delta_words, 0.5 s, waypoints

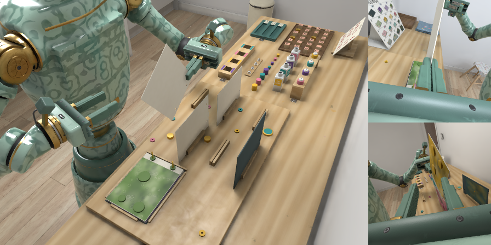R -194 443 544, 71 1 70, 70 1 -71, 40. L -7 509 740, -51 19 -84, -86 -1 52, 1. Base. Camera 813, -2 69 73, 100 3 0

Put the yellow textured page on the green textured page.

R right 0 tipaway 0 L left 47 down 14 near 6 tipnear 9 tipleft 6 close 1 B500500500
